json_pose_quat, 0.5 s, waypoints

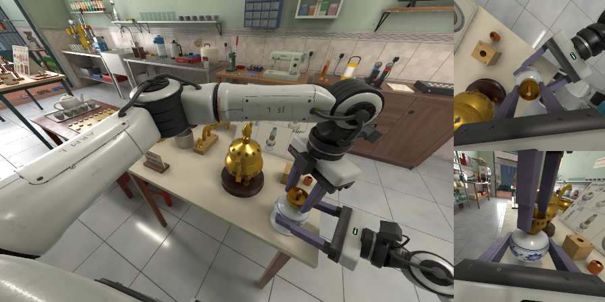R 425 -76 73, 38 88 -27, 92 -40 0, 91. L 422 -84 137, 1 0 -100, -81 -58 -1, 53. Base. Camera 151 26 491, 72 23 -65, 30 -95 0
{"right": {"position": [0.425, -0.076, 0.073], "rotation": [0.331, -0.668, -0.436, -0.504], "gripper": 0.091}, "left": {"position": [0.422, -0.084, 0.137], "rotation": [0.002, -0.890, 0.456, -0.004], "gripper": 0.053}, "base": [0.000, 0.000, 0.000]}

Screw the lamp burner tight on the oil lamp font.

{"right": {"position": [0.425, -0.076, 0.074], "rotation": [0.331, -0.669, -0.436, -0.503], "gripper": 0.082}, "left": {"position": [0.422, -0.084, 0.136], "rotation": [0.000, -0.535, 0.845, -0.004], "gripper": 0.047}}
